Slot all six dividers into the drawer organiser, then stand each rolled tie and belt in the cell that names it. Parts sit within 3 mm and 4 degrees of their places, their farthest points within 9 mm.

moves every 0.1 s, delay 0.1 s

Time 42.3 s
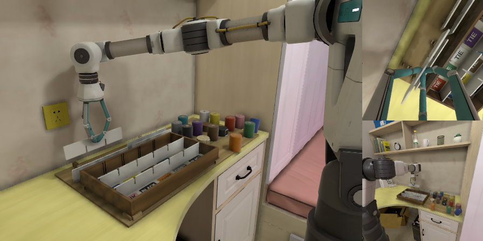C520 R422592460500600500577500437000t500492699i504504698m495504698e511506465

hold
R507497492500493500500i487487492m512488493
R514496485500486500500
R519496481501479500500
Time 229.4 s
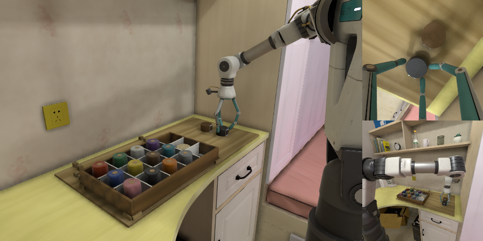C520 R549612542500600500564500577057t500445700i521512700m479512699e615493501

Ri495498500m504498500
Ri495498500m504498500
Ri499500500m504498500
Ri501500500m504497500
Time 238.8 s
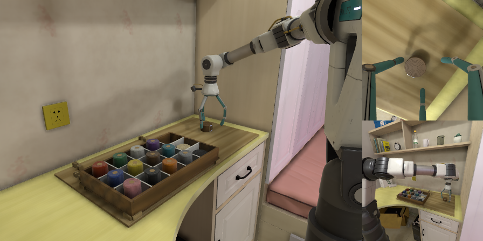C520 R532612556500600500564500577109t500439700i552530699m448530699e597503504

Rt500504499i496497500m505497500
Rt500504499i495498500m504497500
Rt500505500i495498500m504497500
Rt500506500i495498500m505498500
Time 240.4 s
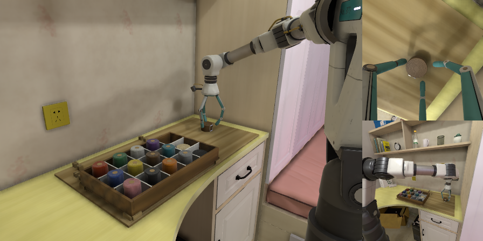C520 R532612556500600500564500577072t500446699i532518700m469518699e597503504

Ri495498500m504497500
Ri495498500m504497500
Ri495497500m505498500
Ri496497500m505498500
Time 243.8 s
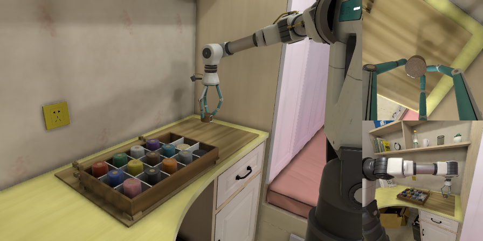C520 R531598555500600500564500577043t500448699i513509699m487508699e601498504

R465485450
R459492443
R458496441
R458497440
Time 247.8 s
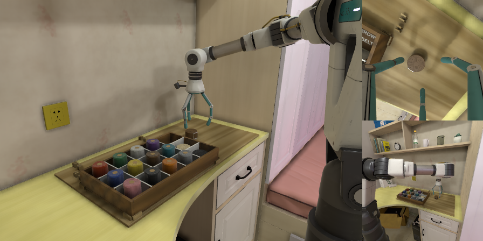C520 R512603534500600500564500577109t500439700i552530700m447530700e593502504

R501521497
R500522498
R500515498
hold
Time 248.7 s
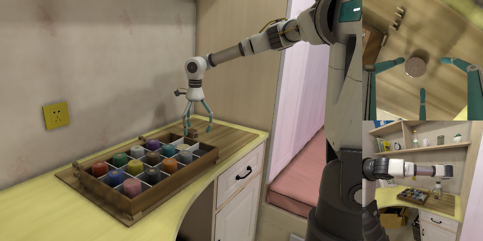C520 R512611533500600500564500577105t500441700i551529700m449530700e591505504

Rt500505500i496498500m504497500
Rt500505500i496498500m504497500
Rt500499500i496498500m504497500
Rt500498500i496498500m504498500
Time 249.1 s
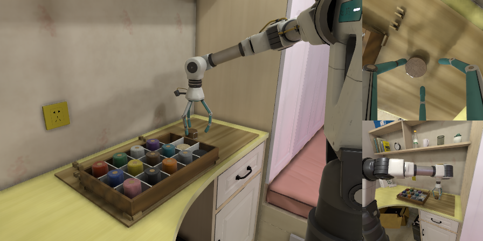C520 R512611533500600500564500577094t500447700i546527700m454526700e591505504

Ri496497500m504498500
Ri496497500m504498500
Ri496497500m504498500
Ri496498500m504498500
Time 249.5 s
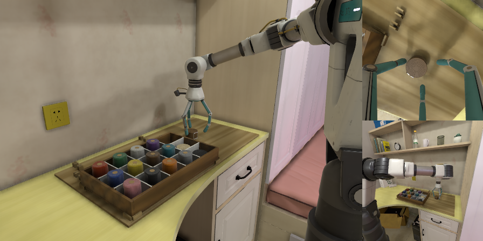C520 R512611533500600500564500577087t500445700i541524700m459524700e591505504

Ri495498500m504498500
Ri495498500m504498500
Ri495497500m504497500
Ri496497500m504497500
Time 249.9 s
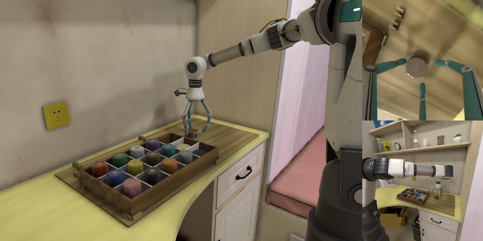C520 R512611533500600500564500577080t500445700i536521700m463521700e591505504

Ri495497500m504497500
Ri495497500m505498500
Ri495497500m505498500
Ri495497500m505498500
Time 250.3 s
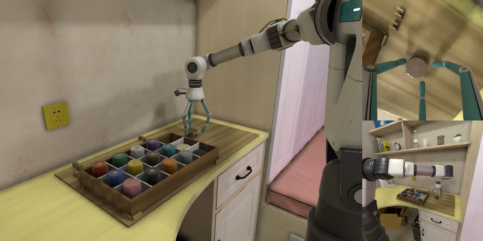C520 R512611533500600500564500577071t500445700i530517700m468518700e591505504

Ri495497500m505497500
Ri495497500m505497500
Ri495497500m505497500
Ri495497500m505497500
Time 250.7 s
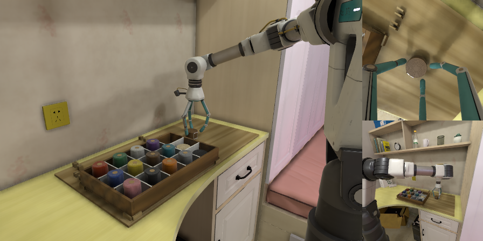C520 R512611533500600500564500577062t500445700i524514700m475515700e591505504

Ri495497500m505497500
Ri495497500m505497500
Ri495497500m505497500
Ri495497500m505497500
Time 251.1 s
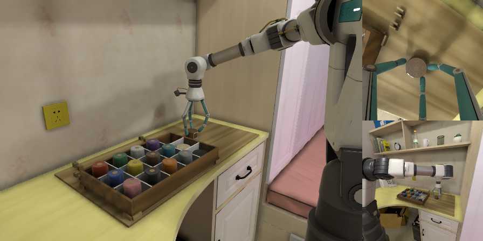C520 R512611533500600500564500577052t500445700i518510700m481511700e591505504

Ri500500499m505497500
Rm505497500
Rt500501500i497498499m502499499
Rt500506499i491495498m506496497
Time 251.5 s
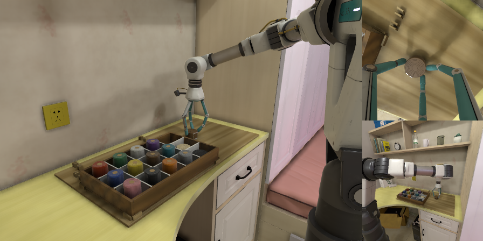C520 R512611533500600500564500577047t500445700i516509699m486509700e591505504

Rt500511499i486492496m510493495
Rt500512499
Ri491493496m509493496
Ri492492497
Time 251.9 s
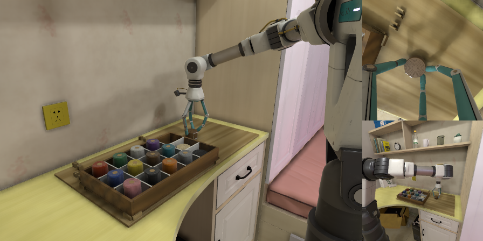C520 R512611533500600500564500577042t500446699i511508699m488508699e591505504

Rt500510500m509492497
hold
hold
R501487499
R501476499
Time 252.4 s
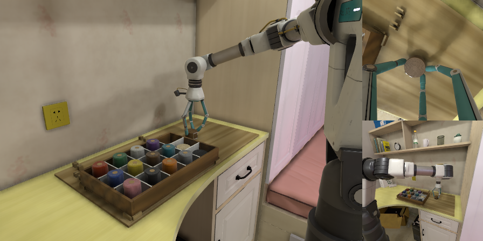C520 R512611533500600500564500577042t500446699i511507699m488507699e591505504

R500467498i492492496m507492496
R500466498
R501475498
hold
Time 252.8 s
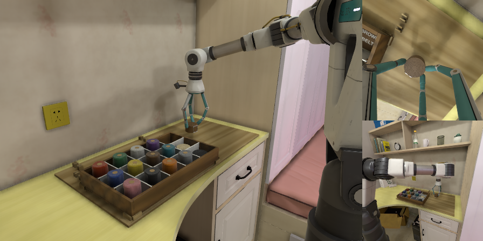C520 R512602533500600500564500577042t500445699i511507699m488507699e593502504

hold
Ri493491496m507493497
hold
hold
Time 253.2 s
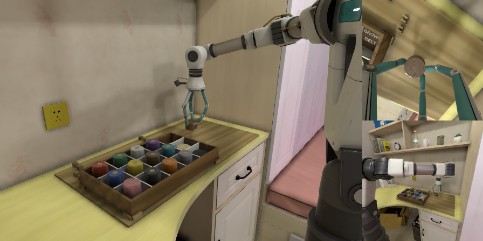C520 R513600533500600500564500577042t500445699i511506699m488507699e594501505

R497486494
R493476488
R483473474
R474479460
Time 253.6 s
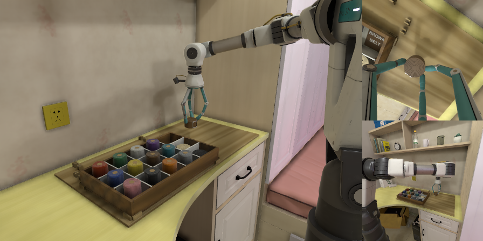C520 R511596531500600500564500577042t500445699i511506698m488507699e594501505

R466488449i494491497m506492497
R462493444e470505500
R463497443e468505499
R464500445e467507498
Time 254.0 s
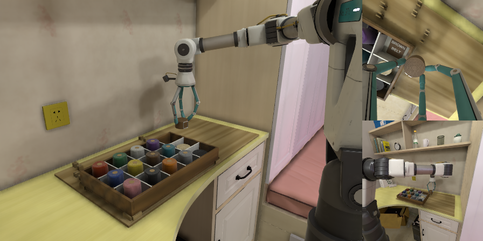C520 R500592515500600500564500577042t500445699i512506699m488506699e588502505

R470511454e470513496
R478523465e476514496
R488532479
R496534490
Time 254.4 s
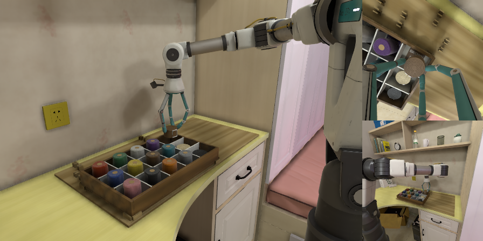C520 R490597500500600501564499577042t500445699i512506699m488506699e578505504

R500530497
R501525499
R501517499
R500509499t500509499i496493498m504495498
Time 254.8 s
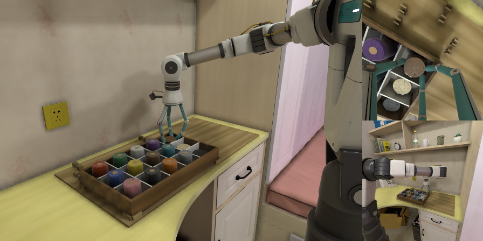C520 R489607499500600500564500577042t500445699i512506699m488506699e575509503

Rt500503500i499498500m501498500
R501500498t500499500i501500500m499500500
Rt500499500i501501500m499501500
Rt500499500i501501500m498501500
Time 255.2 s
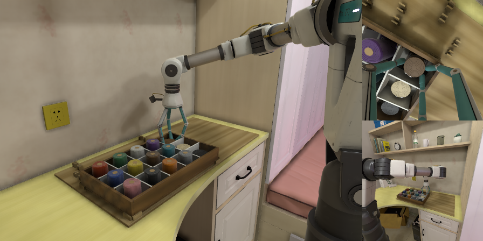C520 R489609499500600500564500577045t500443699i513507699m487507699e574510502

R501499499t500499500i501501500
R501497499t500498500i502501499m496501500
R501487499t500498500m495502500
R501475499i502501500m494502500
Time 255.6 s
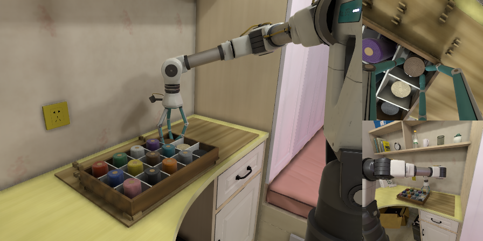C520 R489609499500600500564500577047t500441699i514508698m487507698e574510502

R501465499t500501500i502501500m496502500
R501462499t500502500i507504501m493505501
R501472499t500504500i512507501m490507501
R500484498t500504500i515509501m486509501
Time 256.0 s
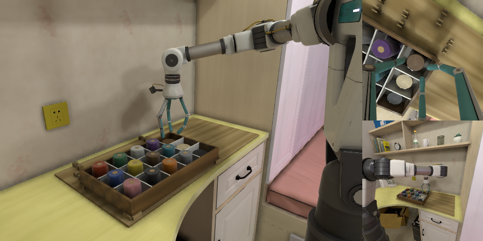C520 R489599499500600500564500577057t500442699i519511699m479511699e576507503

R500494498t500505500i513508500m489507500
Rt500504500i508505500
Rt500504500m497502500
Rt500504500
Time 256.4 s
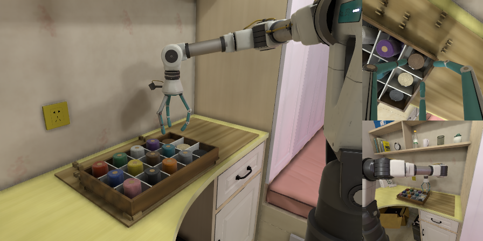C520 R489596499500600500564500577075t500448699i534519699m466519699e576506503

Rt500505500
Rt500505500
Rt500504500
Rt500504500
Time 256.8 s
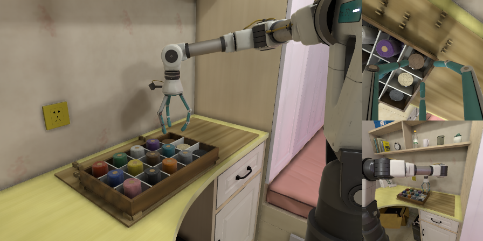C520 R489596499500600500564500577071t500454699i534520699m466520699e576506503

Rt500501500i503502500m497502500
R501491499t500494500i508505500m492505500
R501478499t500492500i510506500m491506500
R501464498i507504500m493504500
R503454497t500498500
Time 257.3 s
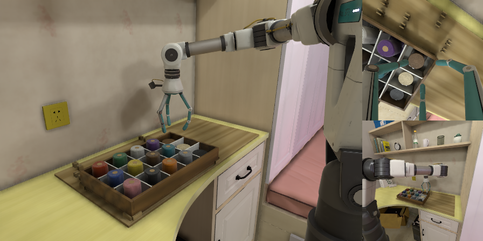C520 R489594499500600500564500577084t500450699i541524699m459524700e577505504

R507447494
R511441489
R514443486
R515449486
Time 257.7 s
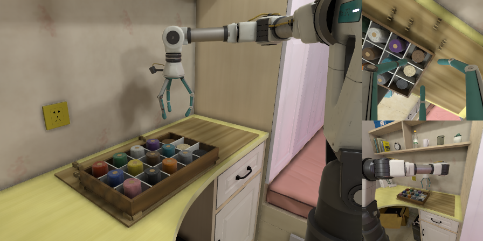C520 R490578498500600500564500577090t500448699i544525699m456526699e580501504

R512465489
R507480494
hold
hold
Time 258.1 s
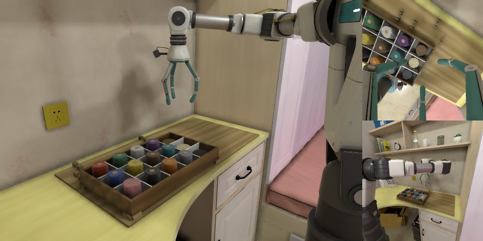C520 R495564494500600501564500577090t500448699i544525699m456526699e583497505

hold
hold
hold
hold
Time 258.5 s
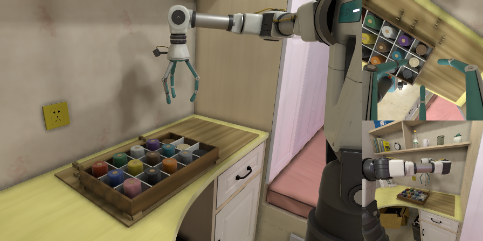C520 R495564494500600500564500577090t500448699i544525699m456526699e583497505

hold
hold
hold
hold
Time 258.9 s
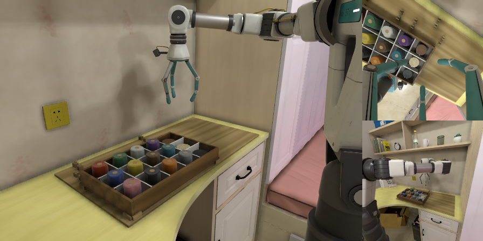C520 R495564494500600500564500577090t500448699i544525699m456526699e583497505

hold
hold
hold
hold
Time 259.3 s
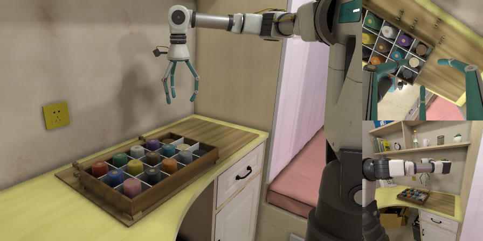C520 R495564494500600500564500577090t500448699i544525699m456526699e583497505

done
